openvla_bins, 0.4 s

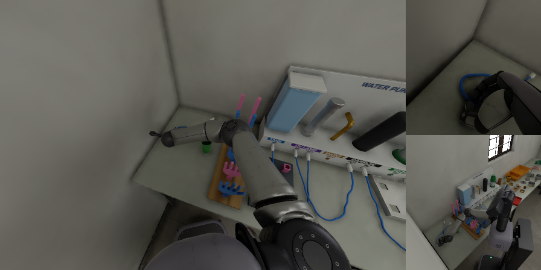R -174 14 773, -36 42 84, 42 -72 54, 1, tips 15 28 90, 16 47 91, 5 37 62, -8 34 56. Base. Head -11 53. Camera 623, 0 -60 -80

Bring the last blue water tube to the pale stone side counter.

128 128 128 128 128 128 6 128 126 128 128 124 128 128 128 128 128 128 128 128 128 128 128 128
